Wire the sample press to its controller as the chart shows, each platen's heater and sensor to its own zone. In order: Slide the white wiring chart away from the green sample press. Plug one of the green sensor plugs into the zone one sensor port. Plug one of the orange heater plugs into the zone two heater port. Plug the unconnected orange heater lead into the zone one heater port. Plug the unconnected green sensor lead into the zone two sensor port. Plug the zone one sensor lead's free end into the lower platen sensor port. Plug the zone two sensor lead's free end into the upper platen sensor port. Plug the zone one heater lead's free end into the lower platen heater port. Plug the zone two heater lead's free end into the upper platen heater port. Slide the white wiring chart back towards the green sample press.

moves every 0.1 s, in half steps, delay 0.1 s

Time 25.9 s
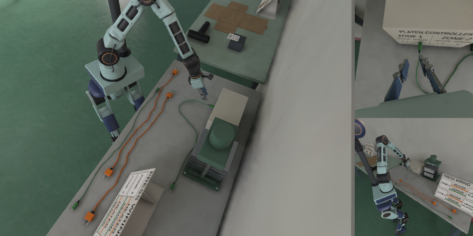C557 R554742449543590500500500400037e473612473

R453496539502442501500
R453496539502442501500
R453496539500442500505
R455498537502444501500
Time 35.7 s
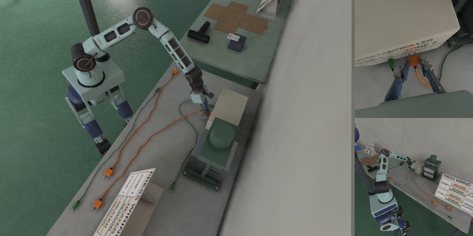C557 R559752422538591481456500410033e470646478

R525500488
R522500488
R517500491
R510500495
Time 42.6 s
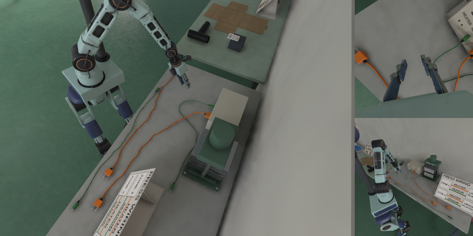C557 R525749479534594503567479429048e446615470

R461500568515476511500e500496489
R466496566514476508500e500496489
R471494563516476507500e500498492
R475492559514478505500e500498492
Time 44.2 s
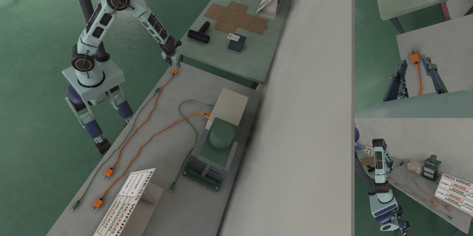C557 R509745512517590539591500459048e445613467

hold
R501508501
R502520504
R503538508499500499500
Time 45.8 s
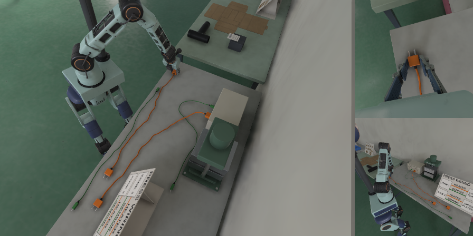C557 R511761515518591538591499459034e457624465

hold
hold
hold
hold
R501486499500510500500
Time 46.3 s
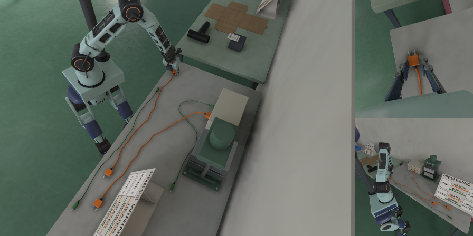C557 R511761515518591538591499460033e457624465

R504470496500520500500
R518458484500534500500
R534458469499546501500
R556468451499552501500
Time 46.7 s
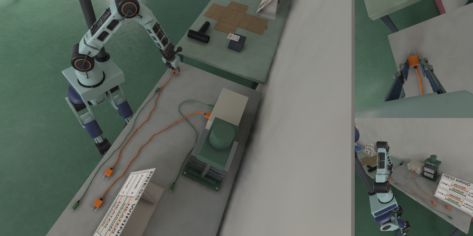C557 R514755513525591535582500443033e451618469

R571476441499556499500
R574482435499556499500
R575484434499558499500e492512555
R573486434500556500500e497522562
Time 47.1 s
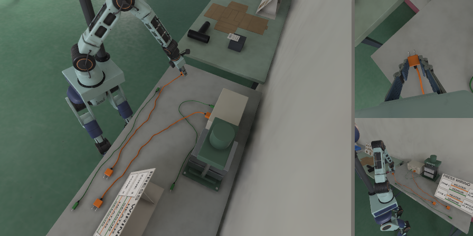C557 R528750500536591522552500415033e448619478

R571486432499556499500
R568488430499556499500
R565492430499556499500
R560498427499556499500
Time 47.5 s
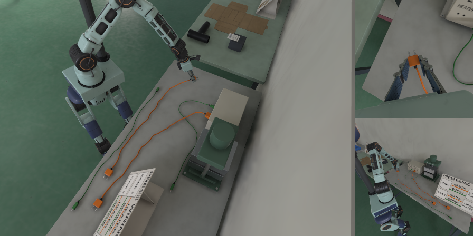C557 R543747485541591505513500401033e450627491

R555504423500556497500
R551514416500556497500e531572540
R547522415499552499500
R553522429499538499500
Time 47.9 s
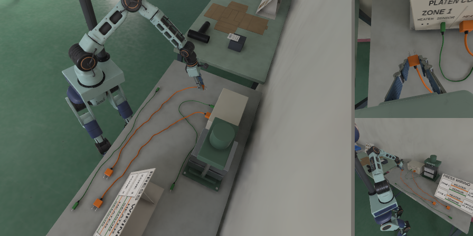C557 R555749467540591488471500404033e457642499

R556516443500524497500
R548510460501512499500
R533506479
R517502491
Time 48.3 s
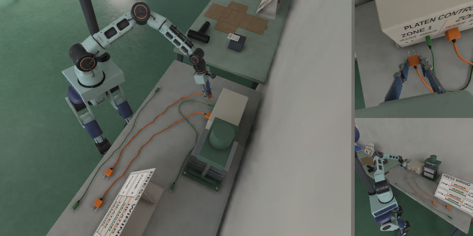C557 R566752456537591482456500410033e465651495

hold
hold
hold
hold
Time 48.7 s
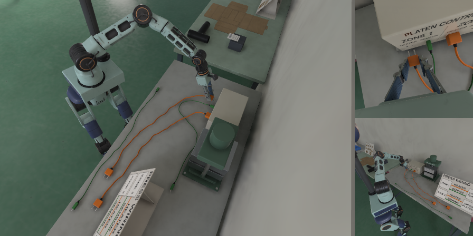C557 R567752456538591482457500410033e465652494

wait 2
R507500498
R515500495500500497500
R519500491
R519500491
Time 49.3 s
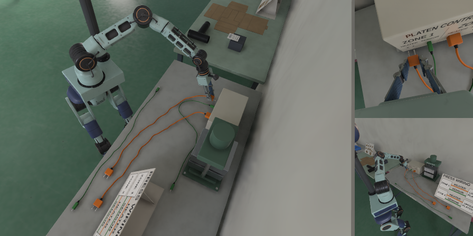C557 R569752455539590482457501410033e466653493

R519500491
R518500492
R521498492
R525498491
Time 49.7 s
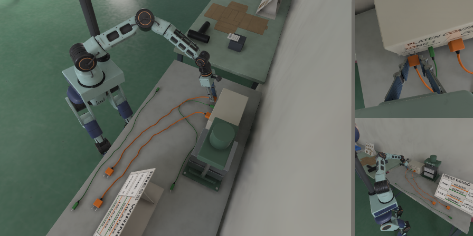C557 R572752453538591482457500410033e469656490

R525498491
R527500489
hold
hold
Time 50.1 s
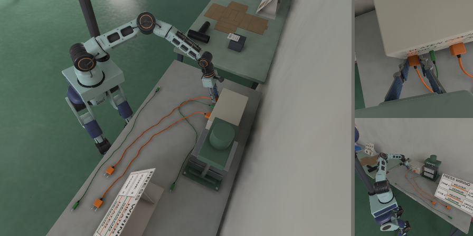C557 R575752452537591482456500410033e470658488

R510500498
R501500501e493498513
R499498501
R497498503
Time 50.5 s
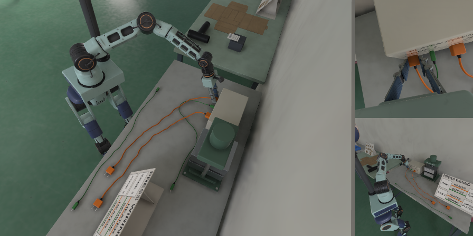C557 R575752452538591482456501410033e470658490

hold
hold
hold
R497498503500500500515
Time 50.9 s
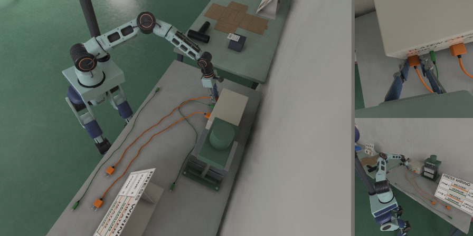C557 R575752452539590482457500410033e469658490

hold
hold
hold
hold
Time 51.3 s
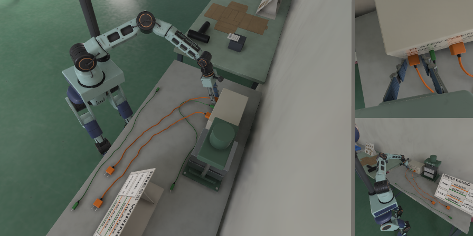C557 R574752452539590482457500410048e469657491

hold
R496486502
R487472505
R469460510500492500500
R450462513500484500497
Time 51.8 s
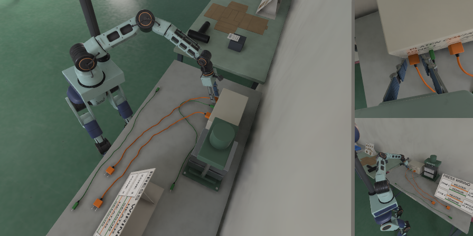C557 R572748453539590482457501410048e466652492

R426478515500468500500
R404498518501454501495
R390510518501446501500
R386510520500444503500e456402412
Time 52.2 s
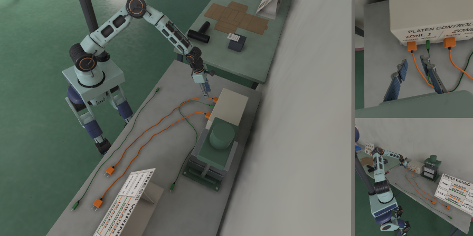C557 R555745457543590494483501401042e456629483

R386510522500444503497e461420404
R389512522500442503495
R389512520500442503500
R389510519500444503497
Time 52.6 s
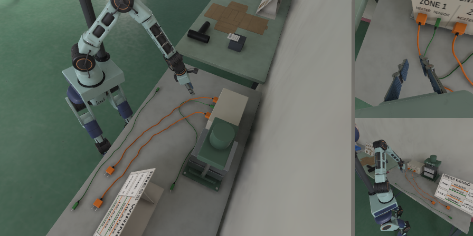C557 R531747462542590511525500403037e447613461

R388510521501444501500
R386512520501442501500e471480443
R386514520503442503500
R389514522503444503496
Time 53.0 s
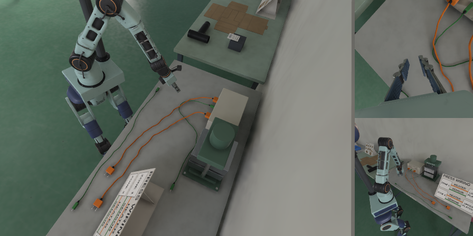C557 R506748466534590526562499422034e439608447

R395512519501446501500
R404510518501450501500
R428510512500464503500
R455508507502478504500
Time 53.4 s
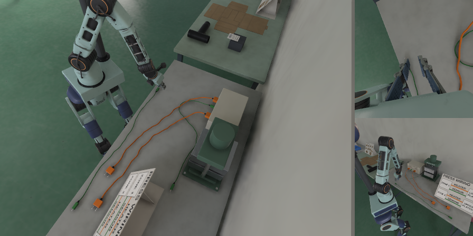C557 R485750470522590537587499451030e435606444

R480504504503488503500
R494502500501496501500
hold
R500502500
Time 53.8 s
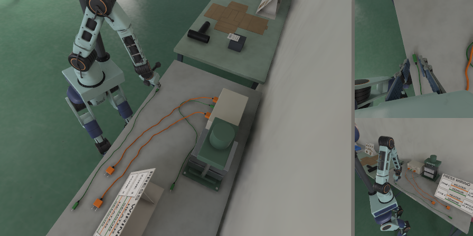C557 R481751471519590539590500457030e436606443

hold
hold
hold
R504512504
R506524508
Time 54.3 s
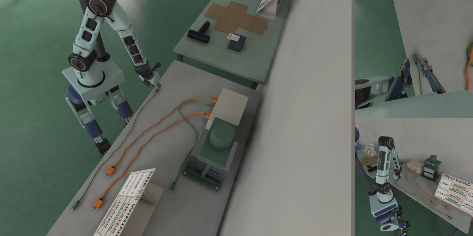C557 R481751471519590539590500457030e437607443

R507536510
R507542510499498499500e541530489
R504538507e536528490
R500526506
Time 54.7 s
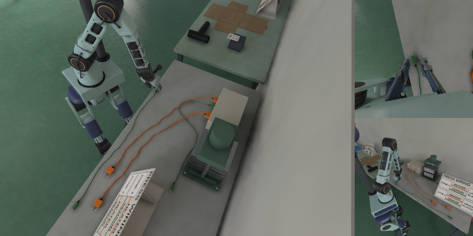C557 R482760473518591538591500458030e445613440

R499512501
R500504500
hold
R500500500500500500470
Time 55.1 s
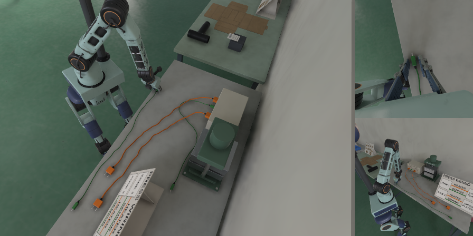C557 R482762473519591538591499458030e447614440

hold
hold
hold
hold
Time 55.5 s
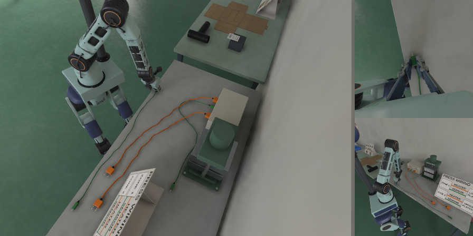C557 R482762473519591538591499458014e447614440

hold
hold
hold
R500484500499508501500
